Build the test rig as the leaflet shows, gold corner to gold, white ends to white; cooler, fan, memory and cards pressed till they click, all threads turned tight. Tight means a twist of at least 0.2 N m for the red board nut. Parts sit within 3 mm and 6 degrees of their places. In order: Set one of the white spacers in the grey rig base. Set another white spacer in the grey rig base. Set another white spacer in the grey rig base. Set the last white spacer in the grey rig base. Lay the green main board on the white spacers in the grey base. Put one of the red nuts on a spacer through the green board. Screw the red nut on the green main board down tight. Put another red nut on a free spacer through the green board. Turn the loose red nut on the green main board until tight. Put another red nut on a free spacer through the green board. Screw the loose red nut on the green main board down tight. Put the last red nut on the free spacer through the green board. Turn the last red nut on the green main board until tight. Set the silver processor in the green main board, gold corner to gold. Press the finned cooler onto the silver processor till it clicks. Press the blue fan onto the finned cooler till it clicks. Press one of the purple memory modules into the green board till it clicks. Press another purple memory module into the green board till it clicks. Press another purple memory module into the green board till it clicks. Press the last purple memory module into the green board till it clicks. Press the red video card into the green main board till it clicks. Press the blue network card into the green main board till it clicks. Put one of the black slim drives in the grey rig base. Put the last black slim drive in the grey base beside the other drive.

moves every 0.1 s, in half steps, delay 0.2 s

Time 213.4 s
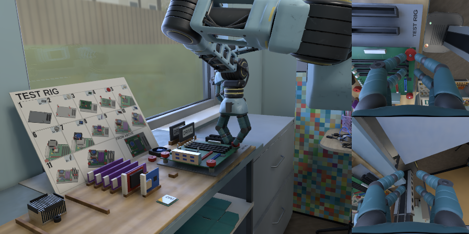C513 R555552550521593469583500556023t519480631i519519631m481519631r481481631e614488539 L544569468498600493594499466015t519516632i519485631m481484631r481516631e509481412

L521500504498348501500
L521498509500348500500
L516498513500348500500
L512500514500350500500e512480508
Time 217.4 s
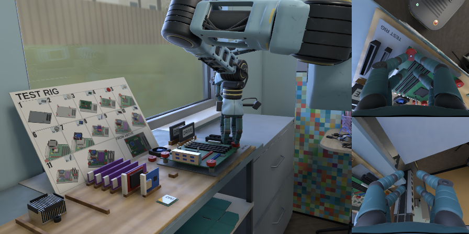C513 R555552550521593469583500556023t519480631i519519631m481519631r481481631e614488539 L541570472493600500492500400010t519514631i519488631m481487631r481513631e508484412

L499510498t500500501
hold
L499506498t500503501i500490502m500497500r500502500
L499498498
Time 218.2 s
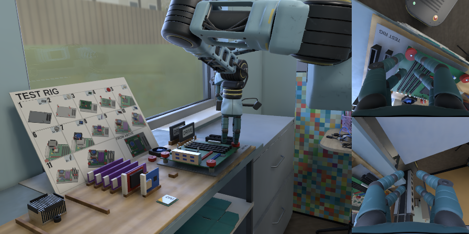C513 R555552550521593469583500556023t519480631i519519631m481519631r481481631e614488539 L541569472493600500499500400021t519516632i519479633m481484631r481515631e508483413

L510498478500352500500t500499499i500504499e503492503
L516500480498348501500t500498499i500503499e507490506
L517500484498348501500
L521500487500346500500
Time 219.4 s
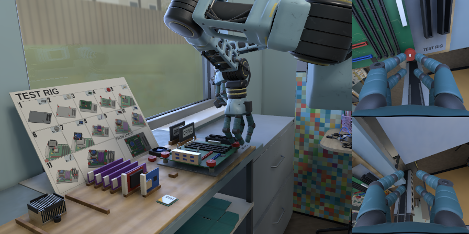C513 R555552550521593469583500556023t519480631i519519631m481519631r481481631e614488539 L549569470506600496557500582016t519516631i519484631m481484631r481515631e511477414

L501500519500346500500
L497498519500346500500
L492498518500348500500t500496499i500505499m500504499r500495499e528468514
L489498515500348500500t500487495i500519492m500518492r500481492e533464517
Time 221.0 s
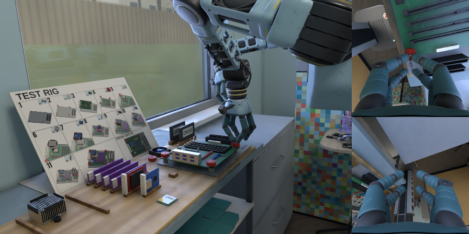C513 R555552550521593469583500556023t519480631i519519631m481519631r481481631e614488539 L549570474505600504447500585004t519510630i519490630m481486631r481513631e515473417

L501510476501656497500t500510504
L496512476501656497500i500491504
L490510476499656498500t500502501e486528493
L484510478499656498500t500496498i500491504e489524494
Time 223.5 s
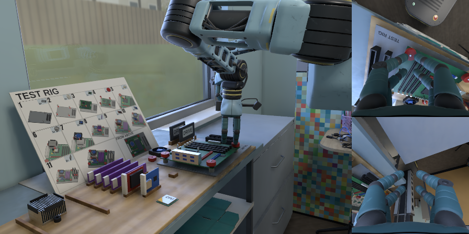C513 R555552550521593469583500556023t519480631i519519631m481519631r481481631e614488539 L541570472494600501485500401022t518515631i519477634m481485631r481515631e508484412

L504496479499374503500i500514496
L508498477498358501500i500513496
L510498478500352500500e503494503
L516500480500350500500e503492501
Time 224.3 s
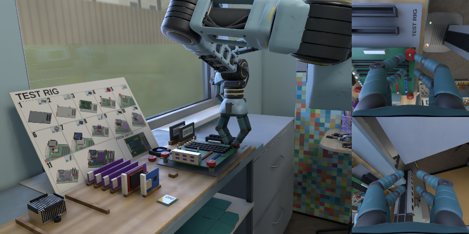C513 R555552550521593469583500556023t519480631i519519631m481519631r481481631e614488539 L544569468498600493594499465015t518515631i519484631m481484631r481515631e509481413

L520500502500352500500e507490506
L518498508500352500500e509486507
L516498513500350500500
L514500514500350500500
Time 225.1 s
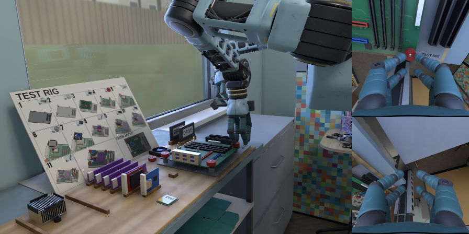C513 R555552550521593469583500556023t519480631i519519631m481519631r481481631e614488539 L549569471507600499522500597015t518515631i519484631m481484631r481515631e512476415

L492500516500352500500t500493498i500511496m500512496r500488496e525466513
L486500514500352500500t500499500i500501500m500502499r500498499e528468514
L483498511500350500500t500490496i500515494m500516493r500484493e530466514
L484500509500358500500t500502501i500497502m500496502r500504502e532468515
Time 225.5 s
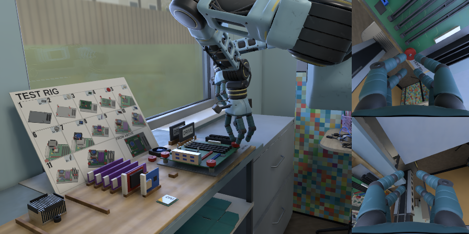C513 R555552550521593469583500556023t519480631i519519631m481519631r481481631e614488539 L549570475505600504441500581008t518512630i519488630m481489630r481511630e516471417

L487504505502398499500m500495502
L494510500502452499500i500493503r500507503
L505512496500526500500m500496501
L511512491500586500500t501504502i500495502
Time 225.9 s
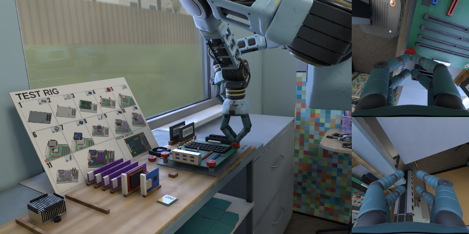C513 R555552550521593469583500556023t519480631i519519631m481519631r481481631e614488539 L546570476501600507403500522004t518511630i519491630m481489630r481511631e520466419

L516512487500628500500i500494502
L515512483502646499500t500505502i500493502
L512512478501652497500t500506503i500493503
L507510475501654497500t500507503i500492503
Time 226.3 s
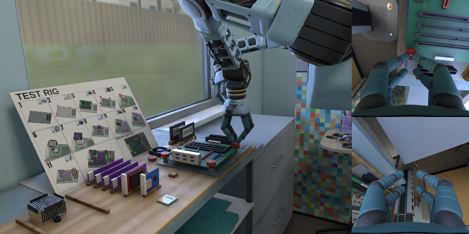C513 R555552550521593469583500556023t519480631i519519631m481519631r481481631e614488539 L548570476503600505422500562004t519510630i519490630m481487631r481513631e517471418

L504510474501654497500i500492503
L501512476501654497500t500508503i500492503
L494512476501654497500t500509503i500492503e484532494
L491512478499654498500i500491503
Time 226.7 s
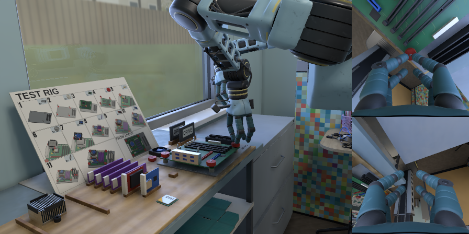C513 R555552549521593469583500556023t519480631i519519631m481519631r481481631e614488539 L550570472506600500496500600006t519511630i519488630m481487631r481513631e512476415

L487512479499654498500t499508503
L483510481498654496500t500498499i500491504
L479510485498654496500t500495498
L478510490498654496500
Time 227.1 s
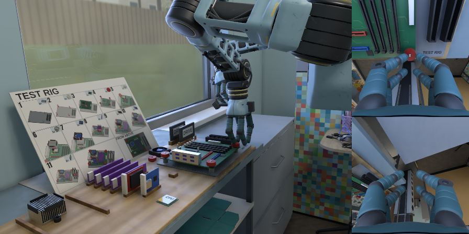C513 R555552550521593469583500556023t519480631i519519631m481519631r481481631e614488539 L548570469503600495573501568015t519519633i519488630m481487631r481513631e510479414

L476510495499654498500i500490505e496518500
L478510500497654499500i500489505
L478510505497654499500i500488505
L480510510497654499500
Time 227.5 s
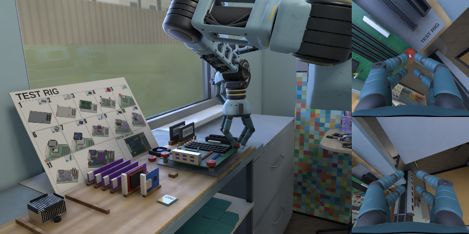C513 R555552549521593469583500556023t519480631i519519631m481519631r481481631e614488539 L545570468499600494599501489009t519514631i519489630m481487631r481513631e509481413

L484512513497654499500i500487505
L486508514498654501500i500494502
L489508515499654503500i500504499e502508506
L492508516501646502500i500508497
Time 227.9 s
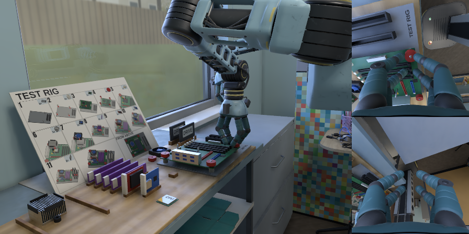C513 R555552550521593469583500556023t519480631i519519631m481519631r481481631e614488539 L542570470495600496556500417019t519513630i519478634m481487631r481513631e508483413

L492506512501606502500t498501501i500508497
L494508507501560502500t498501502
Li500504498
hold
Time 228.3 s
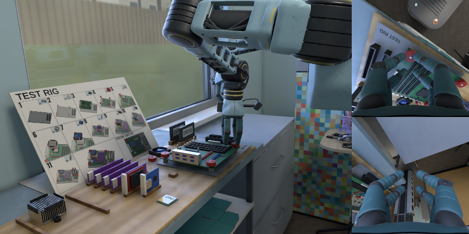C513 R555552550521593469583500556023t519480631i519519631m481519631r481481631e614488539 L541570472494600501486500401013t519513630i519483632m481487631r481513631e508484413

Lt499502502i500504499
Li500503499
L497500499501498502500t499506501i500499499m500497500r500503500
L499482498501490502500t499507501i500497499
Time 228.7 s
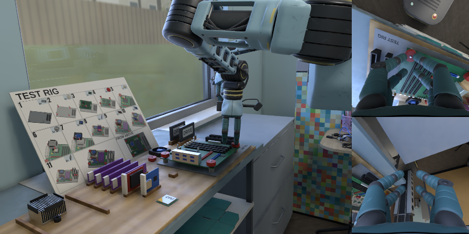C513 R555552550521593469583500556023t519480631i519519631m481519631r481481631e614488539 L541570473494600501480500402010t519513631i519487631m481487631r481513631e508484413

L501470497500466500500t499507501i500496500m500497500
L504470498500428500500t500503500
L504480498500396500500t501499499
L504490500498374501500t501498499i500499501e512490514
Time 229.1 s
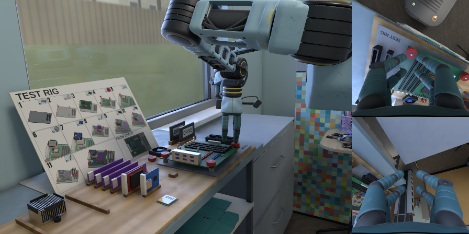C513 R555552550521593469583500556023t519480631i519519631m481519631r481481631e614488539 L541566473494600499505499400019t518519632i519484630m481483631r481516631e509482412

L503496501500364500500
L501498502500360500500t500499500
L501500502501360502500
L502500499499360503500
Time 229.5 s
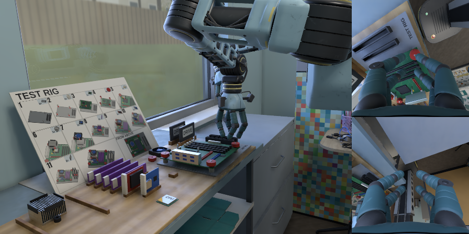C513 R555552550521593469583500556023t519480631i519519631m481519631r481481631e614488539 L542566473496600495566499425018t519517631i519483631m481483631r481516631e510481414

L502500499498360501500
L502498499500360500500e506488504
L501498502500360500500
L501498502500360500500
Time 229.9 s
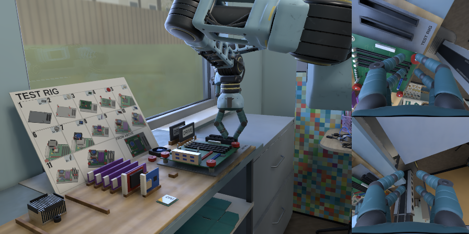C513 R555552550521593469583500556023t519480631i519519631m481519631r481481631e614488539 L542566474501600493600499505018t519517631i519483631m481483631r481516631e511480415

L502498499500360500500
L502498499500360500500
L502500499500360500500
L502500499498360501500e511472500
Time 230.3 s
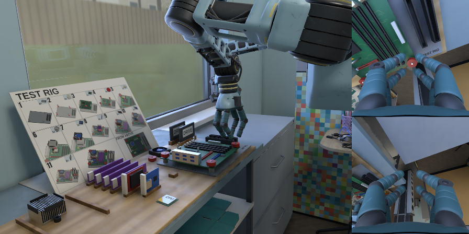C513 R555552550521593469583500556023t519480631i519519631m481519631r481481631e614488539 L542566474505600496573499568018t519517631i519483631m481483631r481516631e511477414

L502500499498360501500
L502498499500360500500
L502498499500360500500
L504498498500360500500
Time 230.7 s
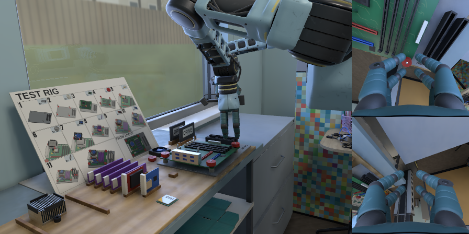C513 R555552550521593469583500556023t519480631i519519631m481519631r481481631e614488539 L542566475507600500502500600018t519517631i519483631m481483631r481516631e513472414

L504500498500360500500
L503498501500358500500
L504498500500358500500e548456521
L503498501500358500500
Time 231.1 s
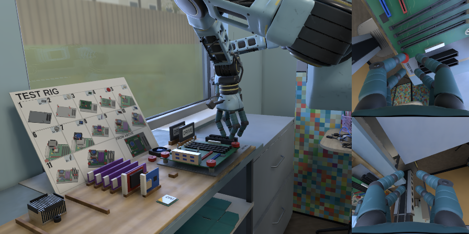C513 R555552550521593469583500556023t519480631i519519631m481519631r481481631e614488539 L543566475504600505429499571018t519517631i519483631m481483631r481516631e518465415

L502500499500362500500e536478518
L502500499500364500500e521492513
L502506499500382500500e506508510
L502516499500412500500
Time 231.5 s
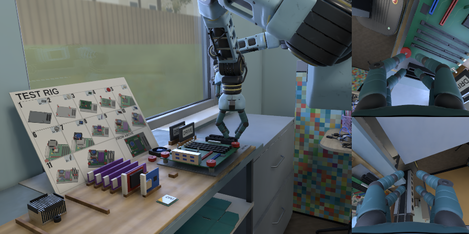C513 R555552550521593469583500556023t519480631i519519631m481519631r481481631e614488539 L543566476499600507401499490018t519517631i519483631m481483631r481516631e525460418

L502520499502446499500
L502514499502472499500
hold
hold
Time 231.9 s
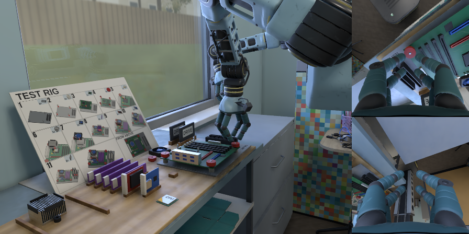C513 R555552550521593469583500556023t519480631i519519631m481519631r481481631e614488539 L543568476497600506409500459018t519517631i519483631m481483631r481516631e526461420

hold
hold
L501506497500502500500
L500512496
L500514496
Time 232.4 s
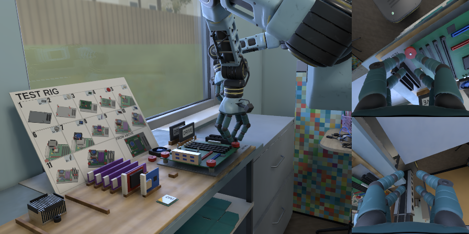C513 R555552550521593469583500556023t519480631i519519631m481519631r481481631e614488539 L543569476497600506409500459018t519517631i519483631m481483631r481516631e526461420

L501514497500502500500t500495500i500505500m500505500r500494500
hold
Lt500500499i500501500m500505500
L501506497t500501500m500505500r500494500
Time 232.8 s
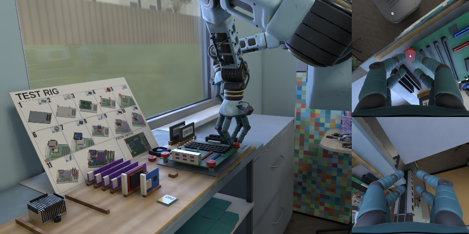C513 R555552550521593469583500556023t519480631i519519631m481519631r481481631e614488539 L543570476497600506409500459016t519516631i519484631m481485631r481514631e526462421

Lm500505500r500494500
Lm500505500r500494500
Lm500505500
Lt500495498i500508497m500507497r500492496
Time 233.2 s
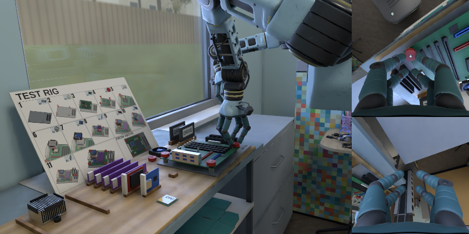C513 R555552550521593469583500556023t519480631i519519631m481519631r481481631e614488539 L543571476497600506409500460018t519517631i519484631m481491631r481508631e526462421

L503506497500508500500t500494498i500509497m500508496r500492496e486514497
L508504499500550500500e463532489
L514504498502596499500t500494498i500509497m500508496r500492496e453544485
L520506496502632499500t500494498i500509497m500509496r500491495
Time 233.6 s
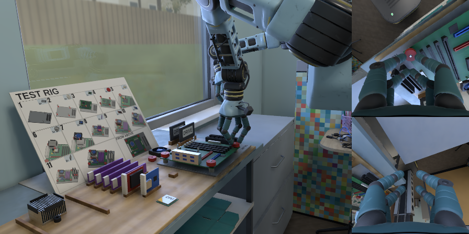C513 R555552550521593469583500556023t519480631i519519631m481519631r481481631e614488539 L544570476497600506406500467014t519516630i519486630m481493631r481505631e524464421

L521506493502644499500t500495498i500508497m500510495r500489494
L517506493502622499500t500495499i500509497m500511495r500488494
L512506493502590499500t500494498i500510496m500513493r500487493
L508506494502566499500t499493498i500511496m500514493r500486493
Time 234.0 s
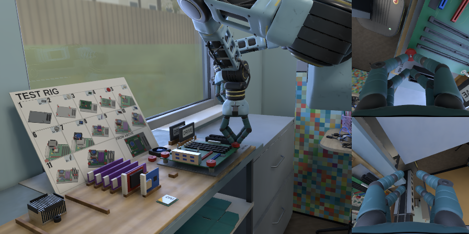C513 R555552550521593469583500556023t519480631i519519631m481519631r481481631e614488539 L547570476502600506407500538008t519513629i519488629m481493631r481505630e517470418

L508506492502556499500i500513495m500515492r500485492
L506506493502552499500t499492497i500514494m500516492r500484491
L506506493502550499500t499491496i500516493m500517491r500483490
L505506491500550500500t499490496i500517493m500518490r500481490
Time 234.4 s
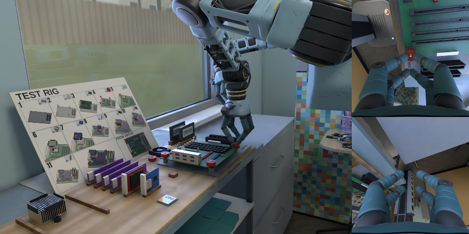C513 R555552550521593469583500556023t519480631i519519631m481519631r481481631e614488539 L548570475504600505426500567008t519513629i519488629m481494630r481505630e515473417

L505506491500552500500t499489496i500518492m500519489r500480489
L505506491502552499500t499488495i500519491m500520488r500479488
L503506492502550499500i500520490m500521488r500479487
L503506492501536497500t499487494i500522489m500522487r500478486
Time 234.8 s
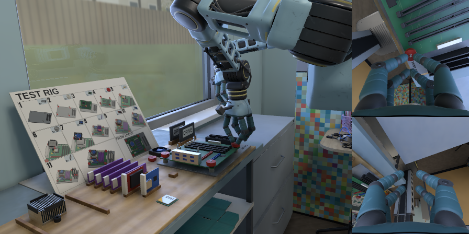C513 R555552550521593469583500556023t519480631i519519631m481519631r481481631e614488539 L549570474505600503447500585008t519513629i519488629m481494630r481504630e514474416

Lt499486494m500523486r500476485
Lt499485493i500524488m500524485r500475484
Li500525487m500525484r500475483
Lt499484492i500526486m500526483r500474482
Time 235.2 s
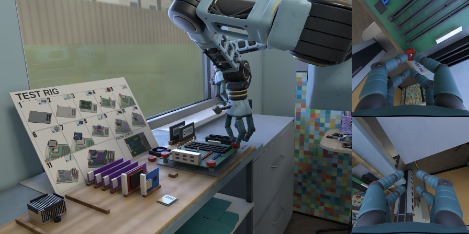C513 R555552550521593469583500556023t519480631i519519631m481519631r481481631e614488539 L549570474506600503460500592008t520513629i519488630m481494630r481504630e513475416

Lt499483492i500527485m500527482r500473481
L501500497500500500500t499482491i500528484m500528481r500472480
Li500529483m500529480r500471479
Lt498481490i500530482m500530479r500470478
Lt499480490i500531481m500531478r500469477
L501498497500500500500t499479489i500532480m500532477r500468476
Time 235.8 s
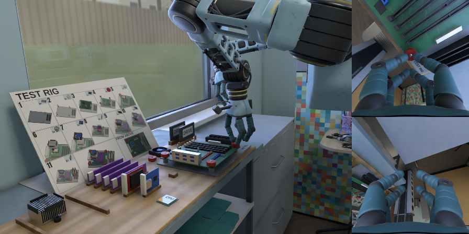C513 R555552550521593469583500556023t519480631i519519631m481519631r481481631e614488539 L549570474506600502459500591008t520513629i519488630m481494630r481504630e513475416

Li500533479m500533476r500468475
Lt499478488i500534478m500533475r500468474
Li500534477m500533474r500467473
Lm500532474r500469473
Lt499484492i500525486m500521484r500480484
Lt499496499i500508497m500501497r500501497
Lt499503501i500496501m500486501r500516501
Lt499505502i500495502m500485503r500517503
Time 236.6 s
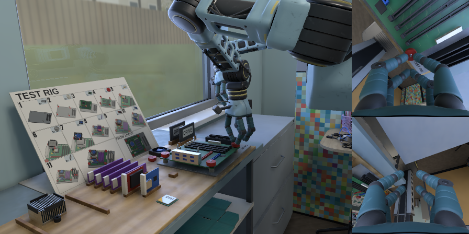C513 R555552550521593469583500556023t519480631i519519631m481519631r481481631e614488539 L549570474506600502459501591008t520513630i519488630m481493628r481506628e513475416

Lt499505502i500494502r500514503
Lt499505501i500496501m500493501r500507501
Lt499502500m500498500r500501500
Lt500499500m500501500
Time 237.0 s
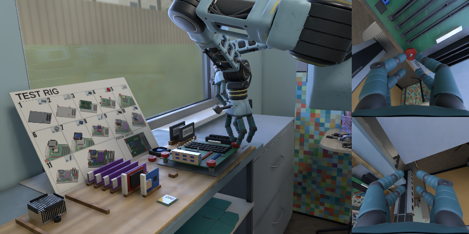C513 R555552550521593469583500556023t519480631i519519631m481519631r481481631e614488539 L549570474506600502459500591018t518517631i519483631m481481631r481520631e513475416

Lr500498500
Lm500502500
hold
Rt500499500i500502500m500502500r500498500 Lr500499500
R496494491500504500500t500495500i500505500m500506500r500494500 L500490496m500501500r500499500
R485488480500510500500 L500474494499500498500
R465486458500526500500r500496500 L487458475m500501500r500499500
R443488435500544500500t500499500 L468448448m500501500
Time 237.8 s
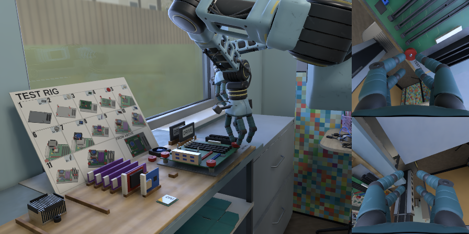C513 R554552549520593468584500554030t519477631i519523631m481523631r481477631e614488539 L549569473506600502459501591018t518517631i519483631m481482631r481518631e513474415

R425492414500558500500 L449452419
R414494402500566500500 L434464398
R409496397500568500500 L427478387
R409498395500570500500e462492488 L426484384
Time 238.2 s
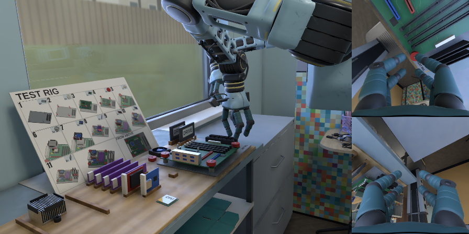C513 R545551539513593465594500533032t519475631i519524631m481525631r481476631e611488538 L544562465507600502459501591018t518517631i519483631m481483631r481517631e507469403

R409498395501570502500 L425488382
R409498395499572503500 L426488379
R408498393499572503500 L426488379e483524349
R408498393499572503500 L427488381e489554338
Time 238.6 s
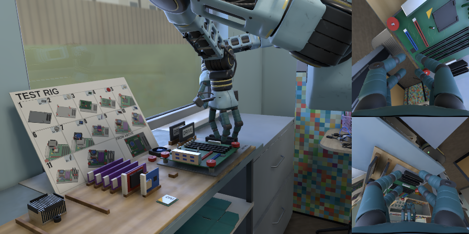C513 R527550520496593463599499489032t519476631i519524631m481525631r481476631e605486536 L529559444507600503459500591018t518517631i519483631m481483631r481517631e501466380

R408498393499572503500 L425488382e501574331
R406498394499572503500 L425490382e519584336
R406498394499572503500 L424490380e540578345
R408498393501572502500 L426490379e556576358
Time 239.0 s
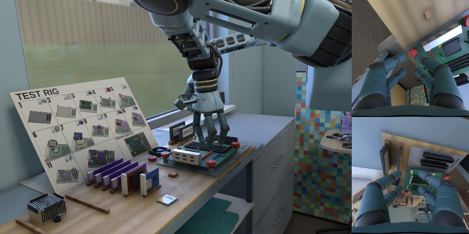C513 R513550505484593467589500455032t519476631i519524631m481525631r481476631e596484531 L519557428507600503459500591018t518517631i519483631m481483631r481517631e501476352

R409500395501572502500 L426490379e567572375
R407498396501570502500 L426488379
R407500396499570503500 L424490380496498502500
R407498396499570503500 L425488382
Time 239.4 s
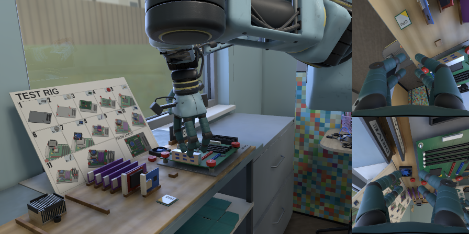C513 R497550488472593477564500423032t519476631i519524631m481525631r481476631e582479520 L506555408507600503459500591018t518517631i519483631m481483631r481517631e511489329

R409508397501570502500 L428488383
R412522402502568504500 L428488385
R430552421502554504500 L439490400
R457584449500534504500e461572421 L453492422
